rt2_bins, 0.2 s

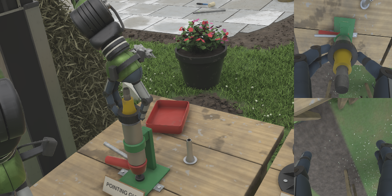R 612 -399 225, 8 -2 -100, 98 -20 8, 126, tips 0 -75 146, 12 74 147, -12 74 147. L 520 -53 223, -1 0 -100, 100 9 -1, 49, tips 0 34 144, 12 -31 146, -12 -32 146. Camera 1039 -525 640, -61 63 -48, 75 65 -11

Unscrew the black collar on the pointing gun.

0 128 128 128 128 128 128 0 128 128 128 128 128 128 128 128 128 128 128 128 128 127 213 187 128 132 130 128 125 130 128 124 130
